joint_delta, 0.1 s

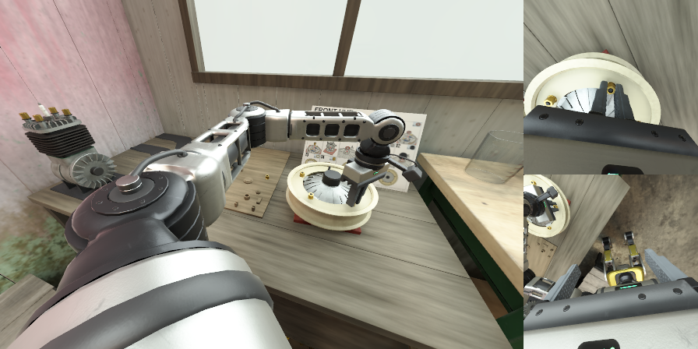R joints 163 -9 -133 54 -7 108 -135, 340 25 488, 0 0 -100, 0 -100 0, 110. L joints 89 49 -87 91 90 -92 -51, 488 258 116, 0 0 -100, -100 3 0, 13. Torso joints 360. Base. Head 60 35. Camera 84 76 452, 42 71 -57, 86 -51 0

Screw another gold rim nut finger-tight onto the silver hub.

R499499500499500500500500 L502501494502497504216487 B500500500 E499500
